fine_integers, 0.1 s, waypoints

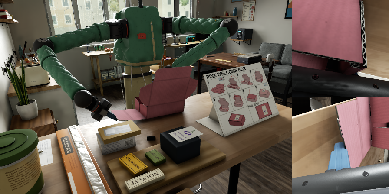R 708 -442 29, -4 72 -70, -4 70 72, 0. L 692 -50 26, 55 -3 -84, -6 100 -7, 9. Base. Camera 1709 -648 526, -87 34 -36, 38 92 -5
70797,-44199,2924,904,-28710,-12116,0,69248,-4991,2567,-1000,25609,-695,878,0,0,0

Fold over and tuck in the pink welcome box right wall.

70670,-41573,7716,913,-28819,-11916,23,69244,-5122,2225,-906,25536,-353,0,8,5,0
